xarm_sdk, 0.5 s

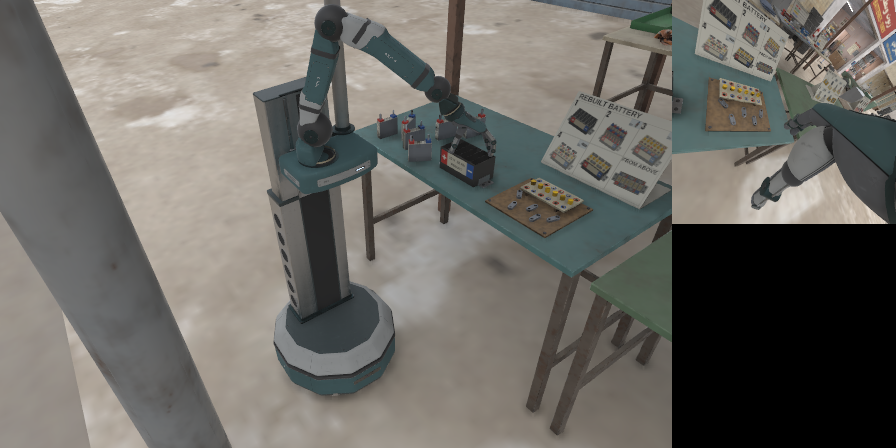R 390 375 1140, 0 -1 -100, 68 74 -1, 96, tips 15 -12 123, 21 106 124, 4 106 125. Base. Camera 1355 -627 1919, -71 36 -61, 51 85 -9
arm.set_servo_cartesian([390.2, 375.5, 1140.5, -179.6, 0.4, 137.5])
arm.set_gripper_position(850)
arm.move_thumb(15.1, -12.0, 123.1)
arm.move_index(21.2, 105.7, 124.2)
arm.move_middle(4.1, 106.3, 125.3)
base.move(0.0, 0.0, 0.0)

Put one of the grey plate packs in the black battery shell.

arm.set_servo_cartesian([288.2, 495.1, 1096.8, -179.9, 0.0, 153.3])
arm.move_thumb(15.0, -12.0, 123.1)
base.move(0.1, 0.0, 0.0)
